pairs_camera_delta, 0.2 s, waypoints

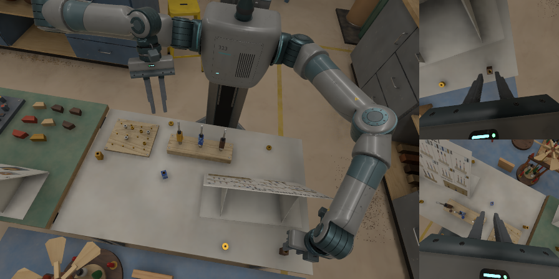R -171 -105 750, 1 81 59, -98 14 -16, 26. L 285 377 767, -7 51 86, 97 25 -7, 35. Base. Camera 1756, 7 -52 -85

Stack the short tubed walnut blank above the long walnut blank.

R: position x=+0 y=+0 z=+0 grip=-1 | L: position x=-1 y=+5 z=+5 rotation rx=-0.5 ry=+0.0 rz=-0.1 | base forward=+0 left=+0 turn_left=+0.0
